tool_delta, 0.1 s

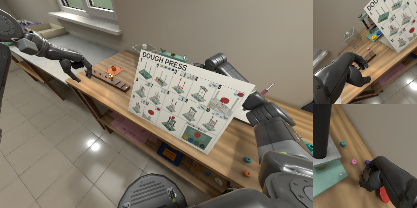R 277 440 576, 0 100 0, 2 0 100, 14, tips 15 26 125, 15 68 125, 6 44 74, -10 41 66, -21 39 60. L -304 281 377, 0 100 0, -64 0 -77, 27, tips 15 -26 125, 24 -68 125, 6 -68 125, -10 -40 66, -21 -39 59. Base. Head -15 42. Camera 457, 3 77 64, 100 -4 0

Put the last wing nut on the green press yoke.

R501500502500500500501t500500500i500499500m500500500r500500500l501500500 L500500500500500500499t500500500i500500500m500500500r500500500l500500499 B500500500
